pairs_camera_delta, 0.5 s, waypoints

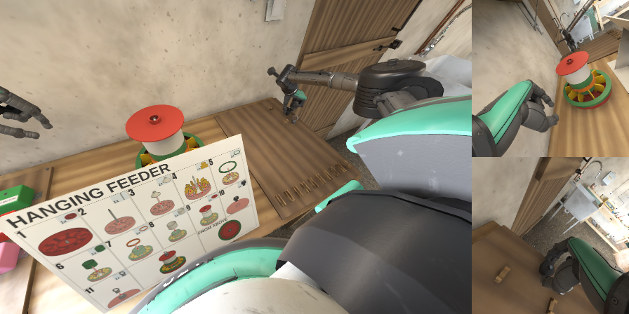R 265 -239 786, -1 59 81, 84 -43 32, 31, tips 15 21 125, 24 66 126, 7 67 126, -10 40 66, -21 39 59. L -463 -66 371, 20 45 87, -64 73 -23, 7, tips 15 -30 124, 16 -62 125, 6 -44 74, -10 -40 66, -21 -39 59. Base. Head -31 50. Camera 518, 3 -60 -80

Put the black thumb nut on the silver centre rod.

R: position x=-8 y=-29 z=-39 rotation rx=+0.4 ry=-5.5 rz=-7.4 grip=-18 thumb thumb_x=+2 thumb_y=+19 thumb_z=-4 index index_x=-1 index_y=-7 index_z=-2 middle middle_x=-1 middle_y=-9 middle_z=-3 ring ring_x=+0 ring_y=+0 ring_z=-5 little little_x=+1 little_y=+0 little_z=-4 | L: position x=+0 y=+0 z=+0 grip=-7 thumb thumb_x=+0 thumb_y=-7 thumb_z=-2 index index_x=+0 index_y=+7 index_z=-2 middle middle_x=+0 middle_y=+0 middle_z=-1 ring ring_x=+0 ring_y=+0 ring_z=-1 little little_x=+0 little_y=+0 little_z=-2 | base forward=+0 left=+0 turn_left=+0.0
